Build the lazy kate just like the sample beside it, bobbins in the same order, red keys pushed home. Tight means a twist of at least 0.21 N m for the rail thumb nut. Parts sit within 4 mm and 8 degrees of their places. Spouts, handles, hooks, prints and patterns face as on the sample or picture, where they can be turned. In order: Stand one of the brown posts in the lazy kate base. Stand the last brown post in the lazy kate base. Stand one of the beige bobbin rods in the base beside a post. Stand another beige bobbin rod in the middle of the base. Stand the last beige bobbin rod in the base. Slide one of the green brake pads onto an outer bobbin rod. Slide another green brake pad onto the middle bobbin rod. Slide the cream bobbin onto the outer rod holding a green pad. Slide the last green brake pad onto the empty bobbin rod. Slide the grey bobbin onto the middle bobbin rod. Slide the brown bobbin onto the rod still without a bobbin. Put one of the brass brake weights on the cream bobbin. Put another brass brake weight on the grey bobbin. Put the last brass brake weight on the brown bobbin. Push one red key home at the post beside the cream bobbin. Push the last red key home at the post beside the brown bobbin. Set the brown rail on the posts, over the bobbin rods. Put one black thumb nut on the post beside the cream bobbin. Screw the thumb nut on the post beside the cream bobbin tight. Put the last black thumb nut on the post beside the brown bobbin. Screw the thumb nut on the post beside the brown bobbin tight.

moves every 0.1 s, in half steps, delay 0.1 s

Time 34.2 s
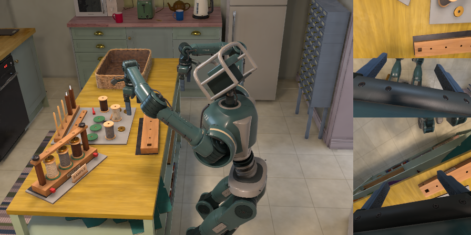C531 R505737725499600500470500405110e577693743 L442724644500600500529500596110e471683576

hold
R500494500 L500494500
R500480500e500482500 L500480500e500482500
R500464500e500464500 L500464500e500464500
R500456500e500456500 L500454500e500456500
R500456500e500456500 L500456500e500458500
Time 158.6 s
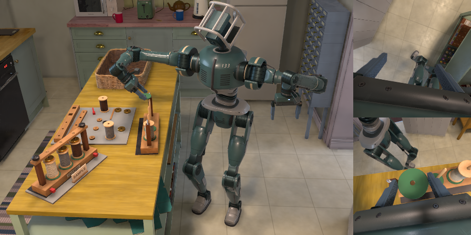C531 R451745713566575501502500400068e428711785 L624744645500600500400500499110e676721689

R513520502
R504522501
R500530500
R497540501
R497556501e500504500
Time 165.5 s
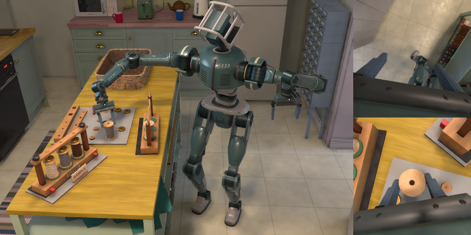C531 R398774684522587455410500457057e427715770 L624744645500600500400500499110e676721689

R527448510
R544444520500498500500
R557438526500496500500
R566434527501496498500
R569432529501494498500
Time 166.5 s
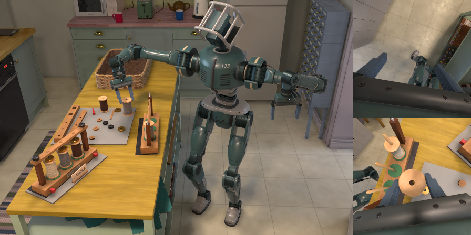C531 R427742696524587456412500452057e429709792 L624744645500600500400500499110e676721689

R565442529500496500500
R560450525501496498500
R547464519501496498500
R536476514
R519490508
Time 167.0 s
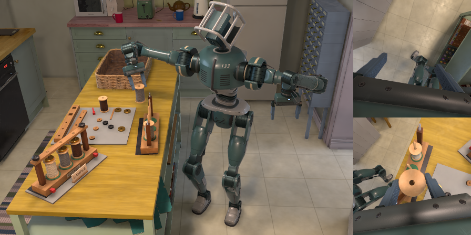C531 R444727703526587457414500449057e430708796 L624744645500600500400500499110e676721689

hold
hold
hold
hold
R513500480
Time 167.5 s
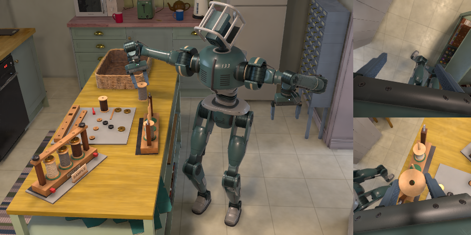C531 R446726704526587457414501449057e431708796 L624744645500600500400500499110e676721689

R525500459499500502500
R530500448
R531502446e498468456
R525510459
R515518477
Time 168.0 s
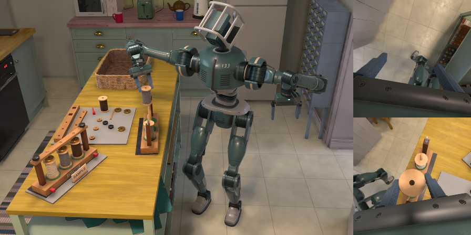C531 R454727691525587457414500449057e430701786 L624744645500600500400500499110e676721689

R507522490
R501522498
R499528502
R500536500
R500554500
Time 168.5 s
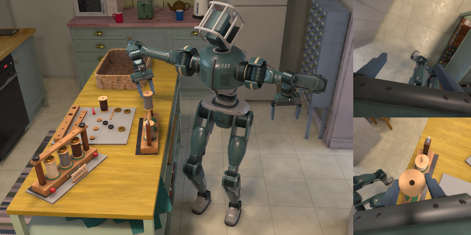C531 R454733690525586457414500449057e429702786 L624744645500600500400500499110e676721689

R499570502
R499580502
R500582500
R502580501e499514502
R501572503
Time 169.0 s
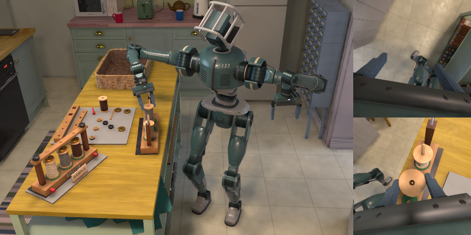C531 R454754690526587457414500449057e428709788 L624744645500600500400500499110e676721689

R499554502
R500538500500500500510
R500520500500500500509
hold
hold
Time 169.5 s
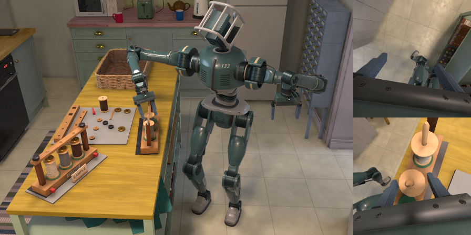C531 R454765690525587457414500449066e428711788 L624744645500600500400500499110e676721689

R500500500
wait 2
R494480508
R488460518
R490454519
R493452514502502501500
R492440519502510501500
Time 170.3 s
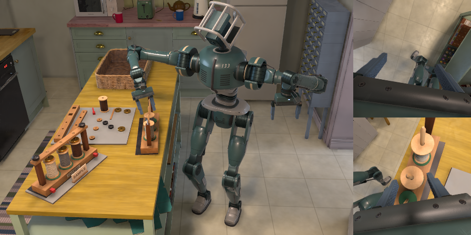C531 R452757694525587457414499449066e429711792 L624744645500600500400500499110e676721689

R488428528503518502500
R481426543506526502500
R471432558506532502500
R461450570506534502500
R450466580506536502500
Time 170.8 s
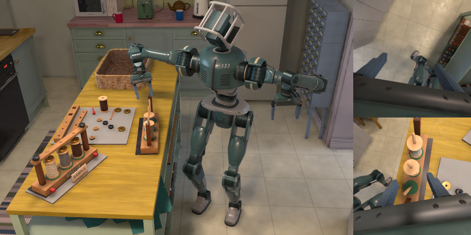C531 R447738705514589456405500470066e432713803 L624744645500600500400500499110e676721689

R443484582507538500500
R439500582509536501506
R434512579509536501500e525546543
R429520575507538500500e523548534
R425526573507536500500
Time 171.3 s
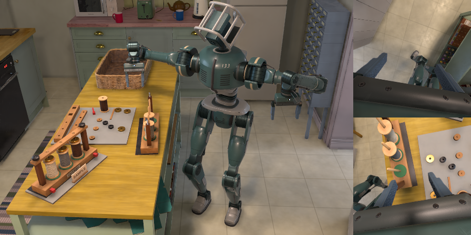C531 R432736726500591459400500501072e437723814 L624744645500600500400500499110e676721689

R425532570508536498500
R425536566508538498500
R426538561508536498500
R423538559508536498500e516518515
R420540555508536498500e511514509
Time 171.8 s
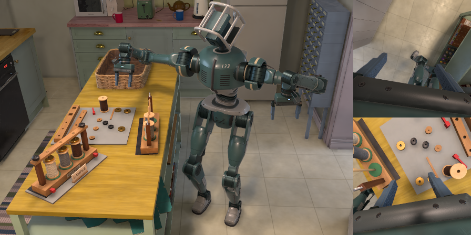C531 R409746747487594468408501539072e444733823 L624744645500600500400500499110e676721689

R419542550506536499500e507506507
R419542547507536497500e500500500
R420538541507536497500
R427536531504532498500
R441528521503524499500
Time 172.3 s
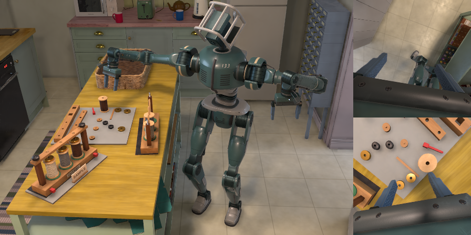C531 R387757760482596480427500568072e444732823 L624744645500600500400500499110e676721689

R456520512503518499500
R476510503
hold
hold
hold
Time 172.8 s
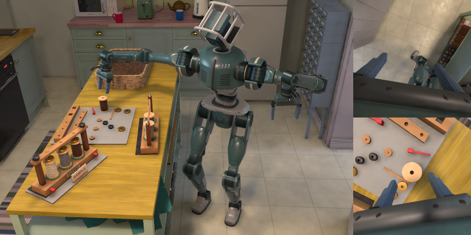C531 R379761762480597483434500575072e442730821 L624744645500600500400500499110e676721689

hold
R500500500500502500500
R499510497
R494528494
R491544492
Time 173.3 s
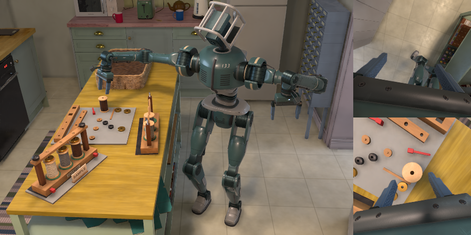C531 R379764762480597483435500576072e442730821 L624744645500600500400500499110e676721689

R489552491e498504496
R491548492500502500500
R492536494
R495524497
R498510499
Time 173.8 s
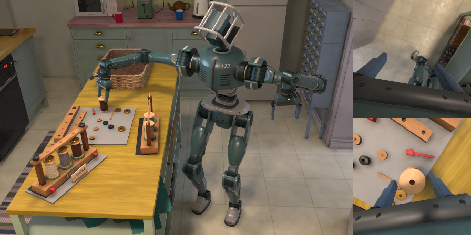C531 R377774760480597484435500576072e442730820 L624744645500600500400500499110e676721689

R500502500
hold
hold
R500500500500500500467
hold
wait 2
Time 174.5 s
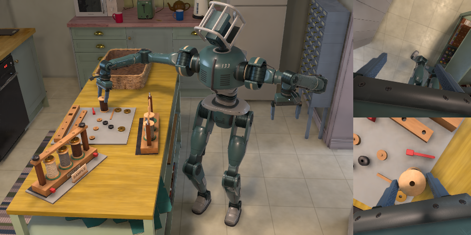C531 R377775760480597483435500576057e442730820 L624744645500600500400500499110e676721689

hold
hold
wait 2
R504476498500498500500
R509450494500494500500
R523438487500486500500
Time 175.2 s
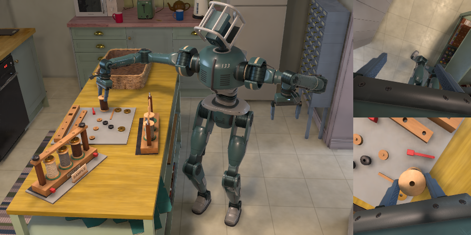C531 R377771759480597483434500576056e442730820 L624744645500600500400500499110e676721689

R539440478500478500500
R549444473500470500500e498504496
R554450469500466500500e498504496
R557456468500464500500e496498495
R561456466501464498500e494492494
